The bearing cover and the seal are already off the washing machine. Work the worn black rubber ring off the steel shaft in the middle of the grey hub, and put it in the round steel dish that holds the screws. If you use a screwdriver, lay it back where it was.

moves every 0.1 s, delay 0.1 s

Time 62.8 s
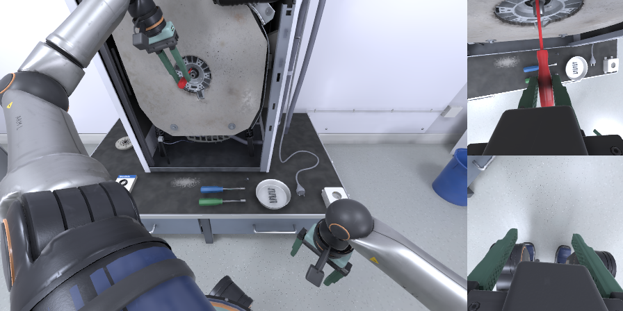C544 R550630292500600500571500430080e595575238 L464559395526594521597474499020e416536329 E545544

L499496502495502500500
L498493501493503500500
L497493501492503500500
L498494501494503500500
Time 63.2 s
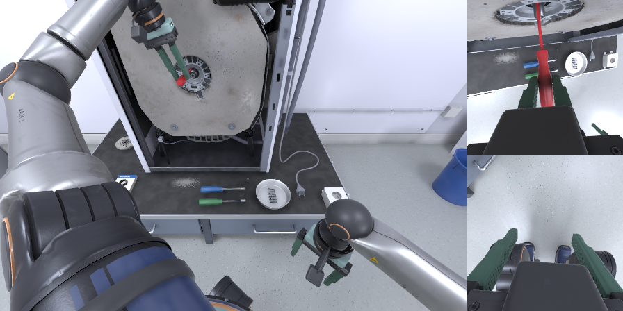C544 R550630292500600500571500430080e595575238 L463557396526595514596474499020e419532331 E545544

L499497501497501501500
hold
L500500500500500500500
hold
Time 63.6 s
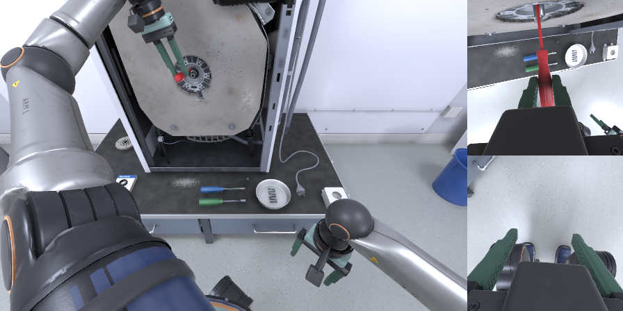C544 R550630292500600500571500430080e595575238 L463555396526596507597474498020e422528332 E545544

L500500501499500500500
L499497501496501500500
L498494501493503500500
L497494501492503500500
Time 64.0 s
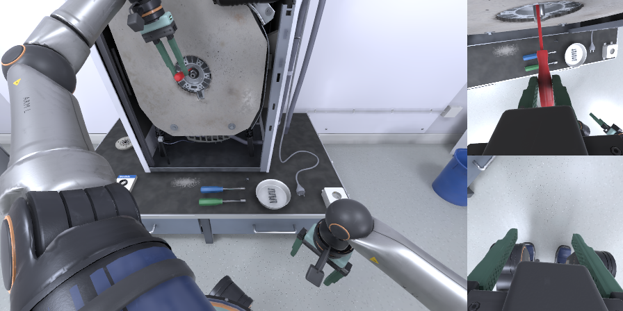C544 R550630292500600500571500430080e595575238 L462555396526596505596474498020e423527333 E545544

L498494501493503500500
L499495500495502500500
L500497499497502500500
L501498498
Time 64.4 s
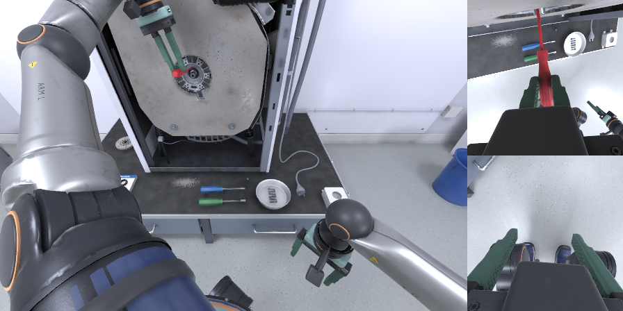C544 R550630292500600500571500430080e595575238 L461552396527596494596473498018e431521335 E545544

L501499497499501500500
L501499496
L501499495
L501499495
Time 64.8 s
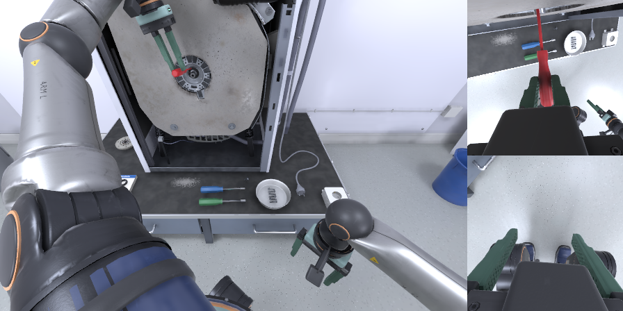C544 R550630292500600500571500430080e596575238 L461552396526596494596474498018e431521335 E545544

L501499495
L501499495
hold
hold
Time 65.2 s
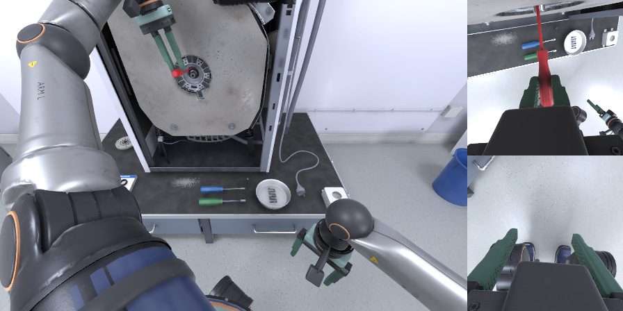C544 R550630292500600500571500430080e596575238 L462552395526596493596473497018e431521335 E545544

hold
hold
L500501498501500500500
L499502497503501500500
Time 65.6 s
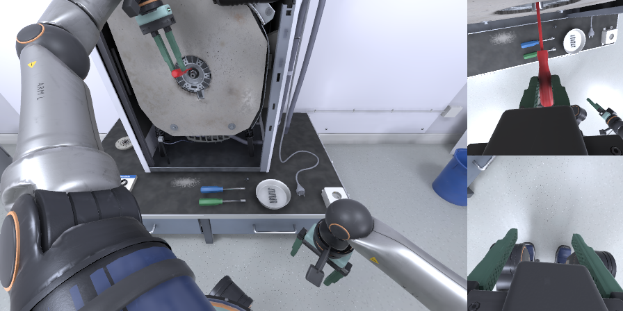C544 R550630292500600500571500430080e595575238 L462552395527596493596473497018e430521335 E545544

L496505497505501500500
L495508498507501499500
L494511498508501499500
L495511499507501499500
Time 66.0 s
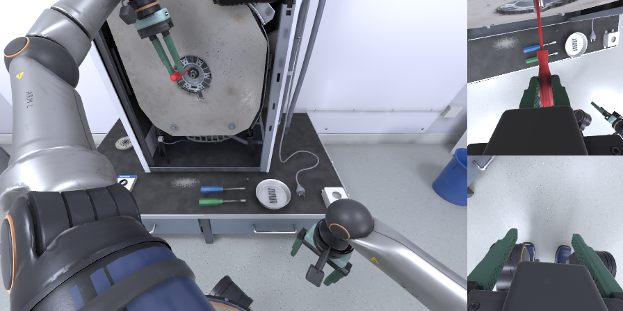C544 R550630292500600500571500430080e596575238 L460554394527596501596473493018e421528332 E545544

L497507500
L499502500501500500500
hold
hold
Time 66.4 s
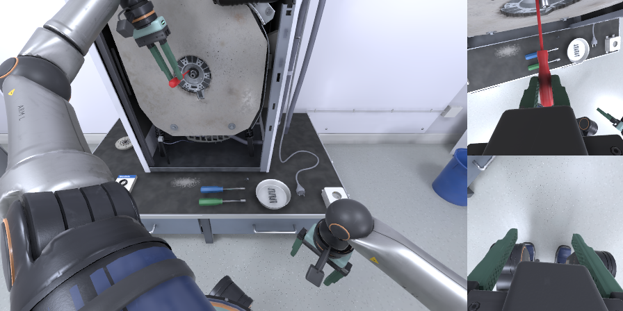C544 R550630292500600500571500430080e595575238 L459557393527596506596473491018e419531331 E545544

L500500501
L500499502501499500500
L500499503
L500499503500500500500
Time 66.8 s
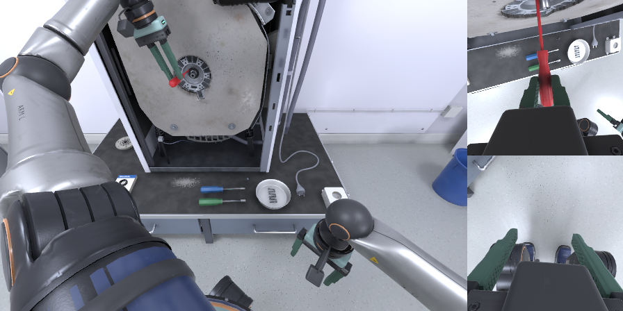C544 R550630292500600500571500430080e596575238 L459557394527596506596473492018e419531331 E545544

L500500504
L499500505500501500500
L497499506498503500500
L497497506496504500500
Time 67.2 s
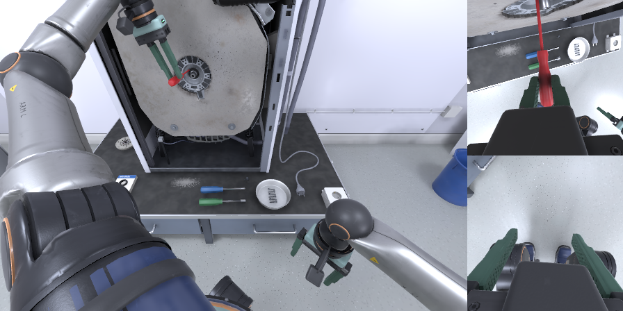C544 R550630292500600500571500430080e596575238 L458556394527596504596473490018e420530331 E545544

L498498506498503500500
hold
hold
hold
hold
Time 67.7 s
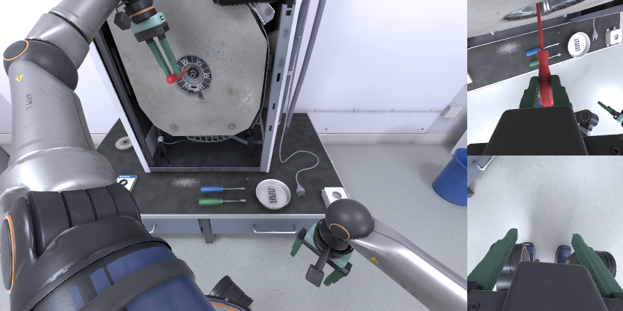C544 R550630292500600500571500430080e595575238 L457555396527596500596473488018e424526333 E545544

L500499500499501500500
L500499500498503500500
L500499500498503500500
L500499500498503499500
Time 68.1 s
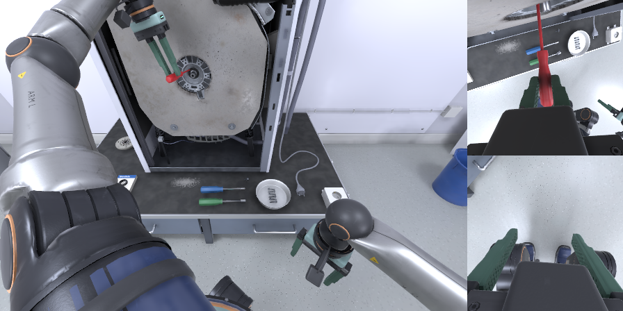C544 R550630292500600500571500430080e596575238 L457555396527596498595473487018e425525333 E545544

L500500499
hold
L501501498
hold
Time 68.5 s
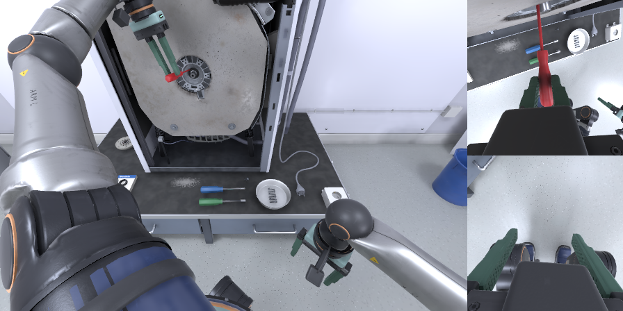C544 R550630292500600500571500430080e595575238 L457555396527596497595472486018e426525334 E545544

hold
L501500498
hold
L501501498
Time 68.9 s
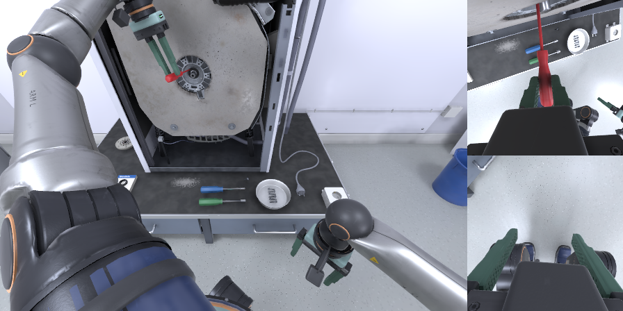C544 R550630292500600500571500430080e596575238 L457555396527596497595472486018e426525333 E545544

L501501497
hold
hold
hold
